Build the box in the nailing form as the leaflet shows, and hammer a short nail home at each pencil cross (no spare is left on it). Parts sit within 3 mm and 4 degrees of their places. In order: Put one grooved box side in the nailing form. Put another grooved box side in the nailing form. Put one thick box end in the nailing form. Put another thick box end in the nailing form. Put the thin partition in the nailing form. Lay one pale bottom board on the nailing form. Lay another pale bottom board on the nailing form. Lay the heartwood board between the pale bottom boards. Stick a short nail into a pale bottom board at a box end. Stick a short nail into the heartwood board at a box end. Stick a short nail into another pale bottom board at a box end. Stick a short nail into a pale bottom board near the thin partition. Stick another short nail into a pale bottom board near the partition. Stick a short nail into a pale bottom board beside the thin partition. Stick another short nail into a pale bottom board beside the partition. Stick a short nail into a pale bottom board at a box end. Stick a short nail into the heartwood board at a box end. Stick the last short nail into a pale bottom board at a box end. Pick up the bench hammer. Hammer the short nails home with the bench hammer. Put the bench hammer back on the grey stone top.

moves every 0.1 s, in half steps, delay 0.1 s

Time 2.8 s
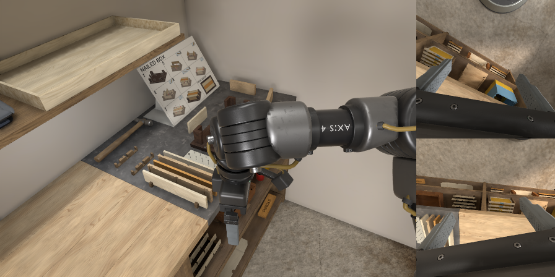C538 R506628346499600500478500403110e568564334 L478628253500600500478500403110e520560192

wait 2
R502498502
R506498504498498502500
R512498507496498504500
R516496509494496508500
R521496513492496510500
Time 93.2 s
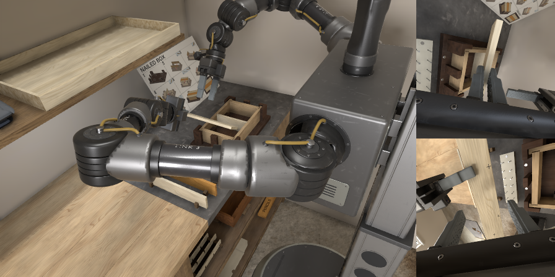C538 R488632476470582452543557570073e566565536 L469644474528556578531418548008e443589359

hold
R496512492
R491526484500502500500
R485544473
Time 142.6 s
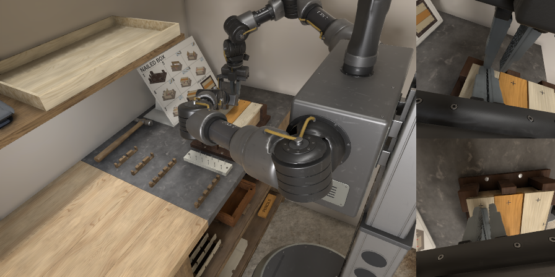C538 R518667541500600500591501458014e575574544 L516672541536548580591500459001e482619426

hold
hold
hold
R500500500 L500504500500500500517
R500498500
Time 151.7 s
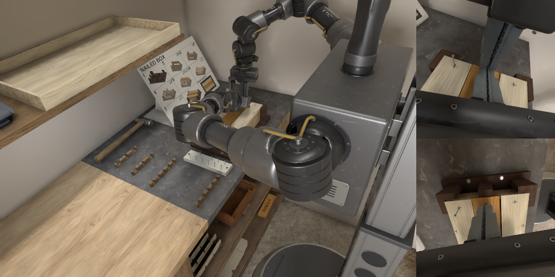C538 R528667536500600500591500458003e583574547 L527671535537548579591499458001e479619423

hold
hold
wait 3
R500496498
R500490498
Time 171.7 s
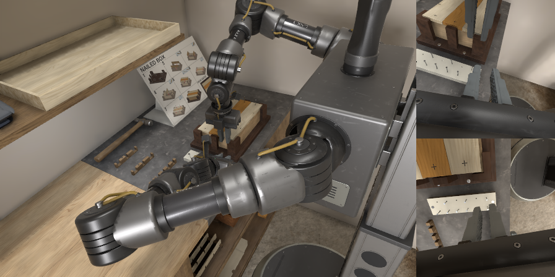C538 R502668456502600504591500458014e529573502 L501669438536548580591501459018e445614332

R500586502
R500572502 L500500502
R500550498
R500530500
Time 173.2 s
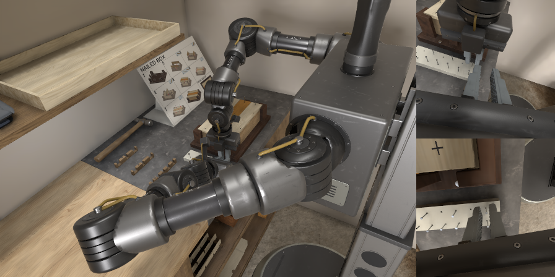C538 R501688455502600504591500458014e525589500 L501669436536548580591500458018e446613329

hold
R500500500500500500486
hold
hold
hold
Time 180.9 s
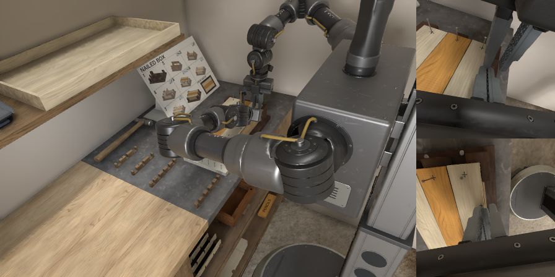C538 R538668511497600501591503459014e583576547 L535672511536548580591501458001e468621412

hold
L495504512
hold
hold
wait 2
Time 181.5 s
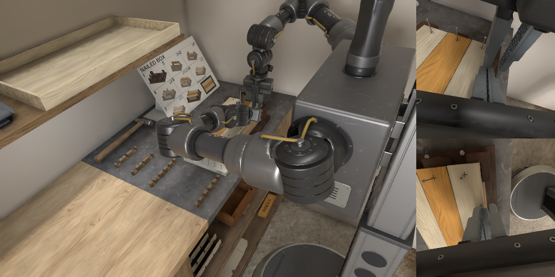C538 R538668511497600501591504458014e583576547 L535672512537548580591500458001e468621412

hold
R506540504
R504530504 L494504510
R502518502 L496504508
R500508502
R500500500 L496504506
R500492500
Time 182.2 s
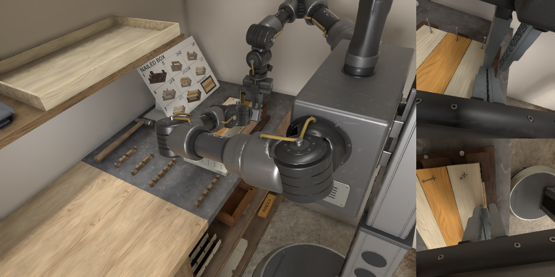C538 R538668512498600501591502458014e583576547 L535672512537548580591500458001e468621412

R500486498
R498488500
hold
hold
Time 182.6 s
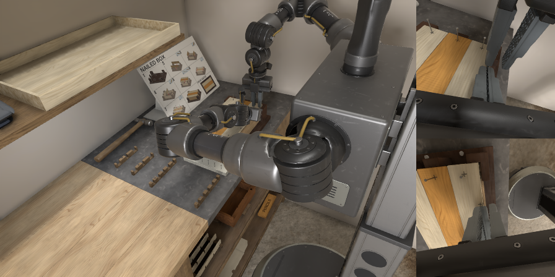C538 R538665511500600500591500458014e582574546 L535672512537548580591500458001e468621412

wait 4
L498506504
hold
hold
L500500502500500500500
hold
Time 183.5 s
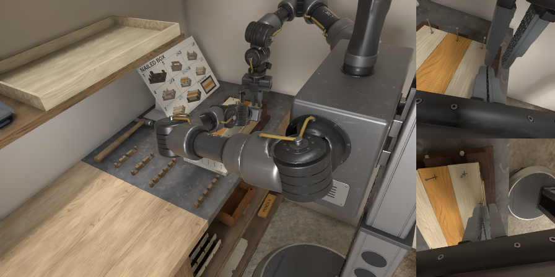C538 R538665511500600500591500458014e582574546 L535672512537548580591500458001e468621412

hold
R500502500
L500500500
hold
hold
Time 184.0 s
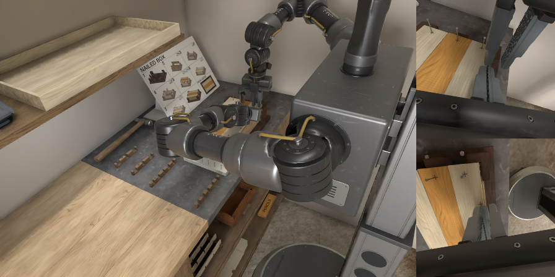C538 R538666512500600500591500458014e582574546 L535672512537548580591500458001e467621412

hold
L500500500500500500517
R500498500
hold
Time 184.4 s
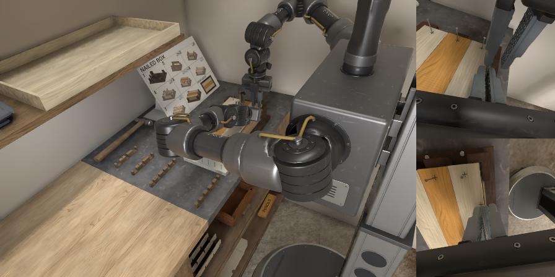C538 R538666512500600500591500458014e582574546 L535672512537548580591500458012e467621412

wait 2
R500498500
R500496500
L498502502
R500496498 L496502500
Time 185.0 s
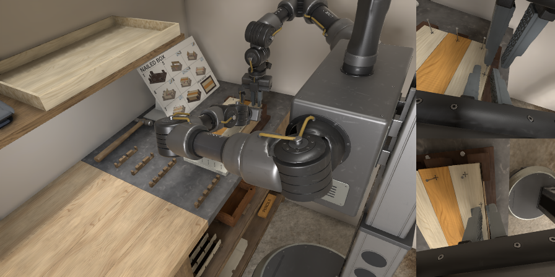C538 R538665512500600500591500458014e582574546 L535672512537548580591500458018e467621412

L491498486
R498496498 L479492469
R490490492 L454490448500498502500
R475486481e473474483 L429492433
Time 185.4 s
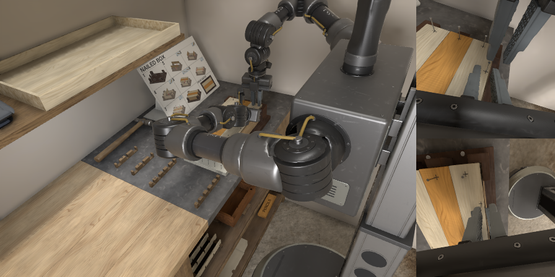C538 R538665512500600500591500458014e582574546 L533672510537548580591500458018e465621409

R446490462e438466467 L415496426500500500500
R422496447e410474454 L409498426
R407498438e395486445 L407498428
R405500436 L407500428
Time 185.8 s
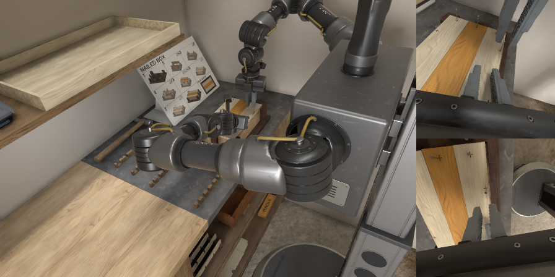C538 R529663506500600500591500458014e572569541 L519670496536548580591501458018e454618394

R407500438502500500500 L411498428
R409500438 L411498428
R409500436 L411498428e472478405
R407500436 L409498428e478476409
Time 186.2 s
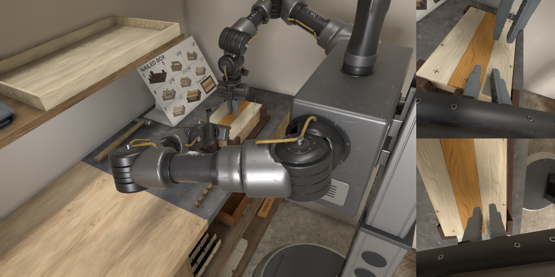C538 R511663494501600501591500458014e553568529 L501670482536548580591500458018e446615374

R405500436 L407498428e482474407
R405500438 L407498428
R407500438502500500500 L409498428
R411506440 L413498432
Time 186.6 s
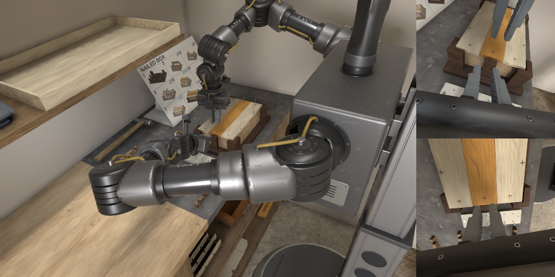C538 R493663481501600501591500458014e538570514 L483670468536548580591500458018e443611357

R428530451 L429500443
R450558466e458544446 L448498458
R475584485e471560473 L473498479
R492592498e482572495
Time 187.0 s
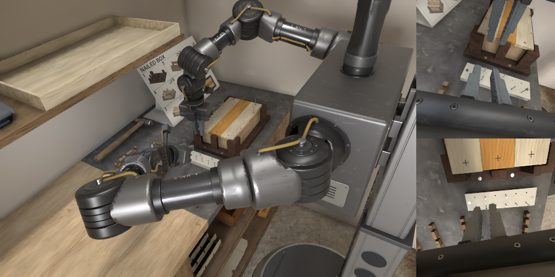C538 R478668471502600502591499458014e527576499 L469669456537548580591500458018e443609343

R500586504e490566504
R502572502
R502550500
R502530498
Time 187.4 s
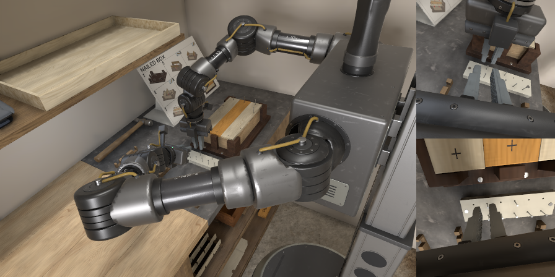C538 R477684471501600502591500458014e524588498 L468669456536548580591500458018e443608342

R500512500
hold
hold
hold
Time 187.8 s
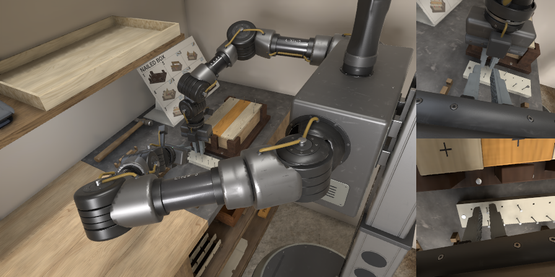C538 R477688470501600502591500458014e523591497 L468669456536548580591500458018e443608342

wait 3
L502500498
R502498500 L504498496
hold
L502498498
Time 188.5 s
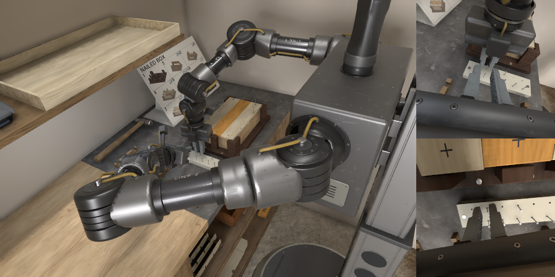C538 R477688471501600502591500458014e523591498 L468669455536548580591500458018e443608342

hold
hold
R500500500500500500486
hold
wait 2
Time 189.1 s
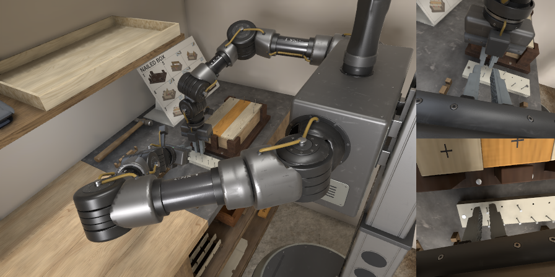C538 R477688471501600502591500458013e523590498 L468669455536548580591500458018e443608342

hold
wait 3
R500488500 L502500502
R500472500 L504500506498500500500
R500442500
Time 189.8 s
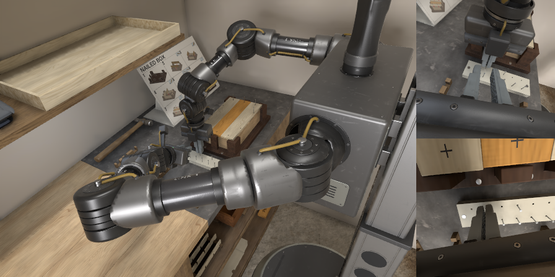C538 R477688471501600502591500458003e524590498 L468669455536548580591500458018e443608342

R502416500498500502500 L502500504
R504394506 L504500508
R511396520496500500500e529426525 L511500520
R522430551e538444542 L524500551
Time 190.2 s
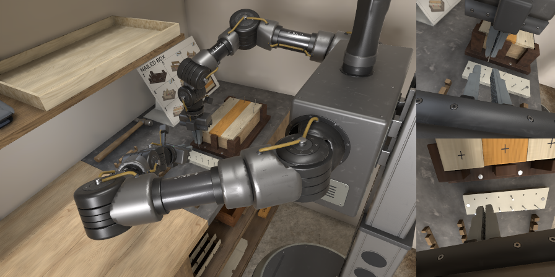C538 R478673471500600501591501458003e526580500 L469669456536549579591500458018e443608343

R536468585 L538502582
R545494606 L549504606e505512604
R547500612 L551502610e511512612
R547500610 L551502608e517510609
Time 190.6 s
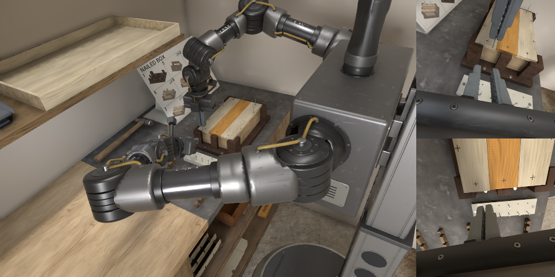C538 R483664484500600500591500458003e535573511 L475669469537549579591500458018e443610357

R547500606 L551500604e523512607
R547498606 L549502604e529512605
R547500608 L549502606e537516606
R547500608 L551502610e543510602
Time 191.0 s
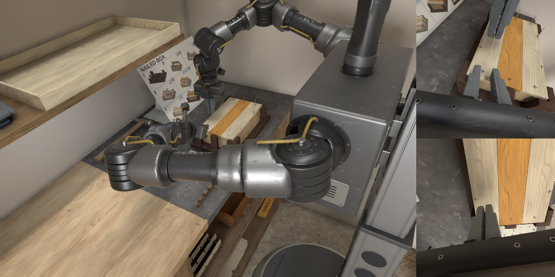C538 R492664505500600500591500458003e546572524 L484670490537549579591500458018e447612378

R547502606 L553502612
R544506598 L553502612
R536508585 L551502610
R522514553 L544502594
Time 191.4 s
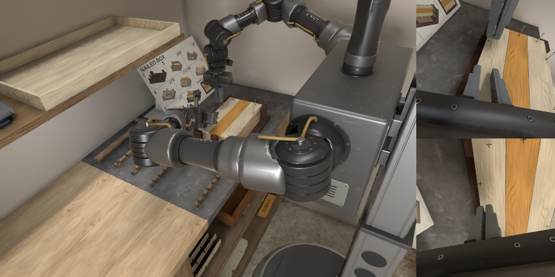C538 R501664526500600500591500458003e558572534 L494671512537549579591500458018e456614399

R509516522 L533502573
R502512502 L520500549
L515498533
L511498524
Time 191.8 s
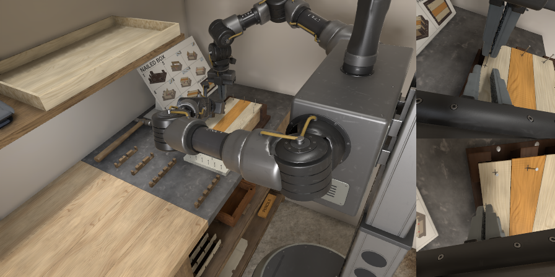C538 R504667533500600500591500458003e561574536 L502671527537549579591500458018e467616413

L509500520
R500500500
L502500504
hold
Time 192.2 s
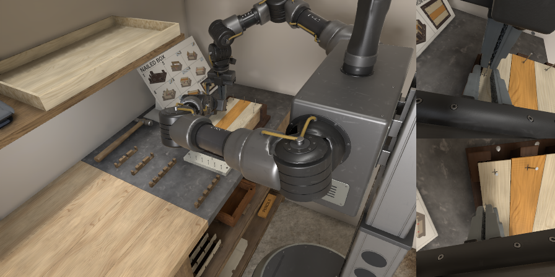C538 R504667533500600500591500458003e561574536 L503671531537549579591500458018e471617416

hold
hold
L502500500500500500482
hold
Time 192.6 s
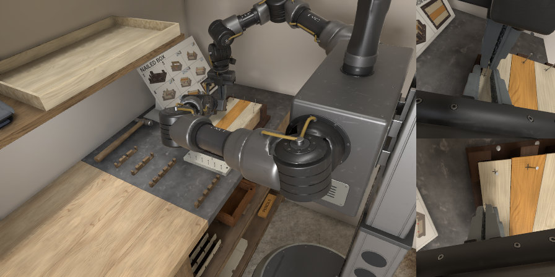C538 R504667533500600500591500458003e561574536 L503671531536549579591500458018e470617416

L502498500
hold
L500498500502500500500
hold
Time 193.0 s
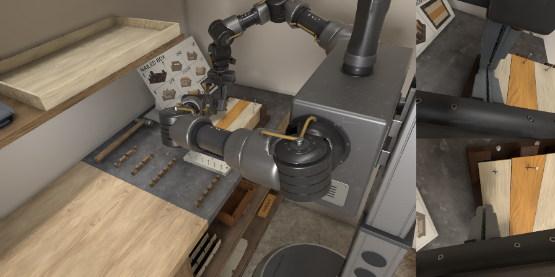C538 R504667533500600500591500458003e561574536 L503671531536549579591500458001e471617416

hold
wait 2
R500500500500500502511
hold
hold
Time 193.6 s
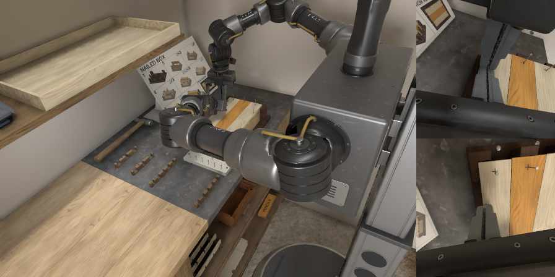C538 R504667533500600500591500458003e561574536 L503671531536548580591500458001e470617416

hold
hold
hold
hold
L500500500
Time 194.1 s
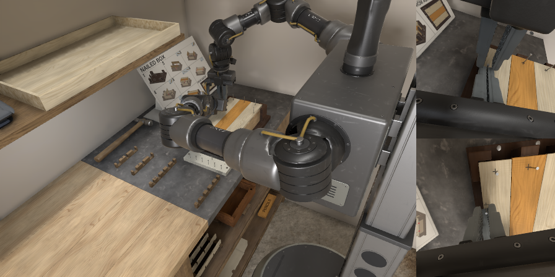C538 R504667533499600500591501458014e561574537 L503671531537548580591500458001e470617416

hold
R500500498
R500496498
R500492498500502500500
R504490498 L500502500
R514494491 L500506500
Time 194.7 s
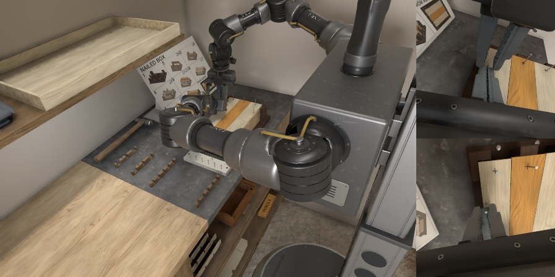C538 R504666532499600500591501458014e561574537 L503671532537548580591500458001e470617416

R516500491 L500506498
R510504494 L500504498498500500500
R504510498
R502516500 L500502500
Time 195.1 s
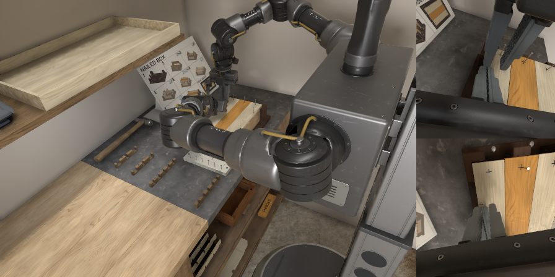C538 R506666531499600500591501457014e563574538 L503672531536549579591500458001e471618416

R502522502 L500504500
R504530502e494512500 L500504502
R504540504 L498504504
R506550506
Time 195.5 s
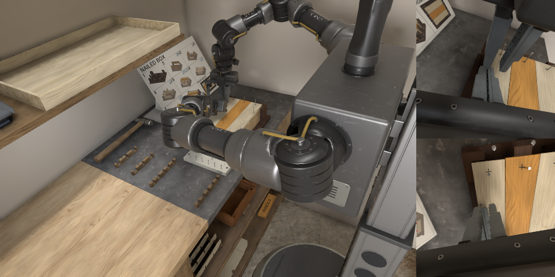C538 R506667531498600500590502457014e563574538 L503672531536549580591500459001e471618417

R506554506 L498504506500502498500
R508552506
hold
hold
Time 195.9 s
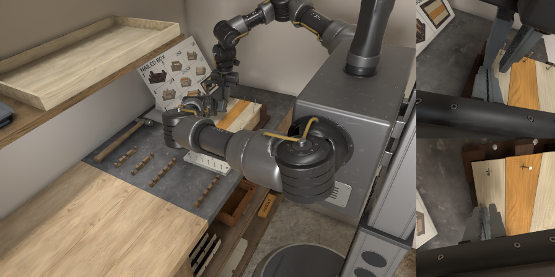C538 R506668531496600501590504458014e564575538 L503672531537548580591500458001e472618417

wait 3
R506550506
R504540506
R504526504 L498502502
R502514504 L500502502
R500504502
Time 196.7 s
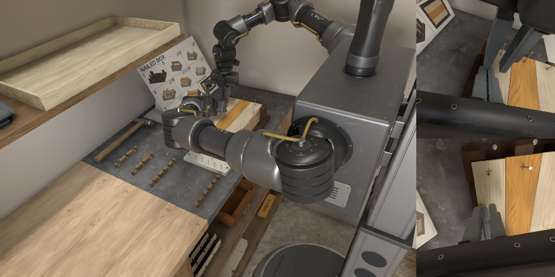C538 R506668531497600501591503458014e564575538 L503672531537548580591500458001e471618417

R500494502 L500504500
R500488500
L500504500
hold
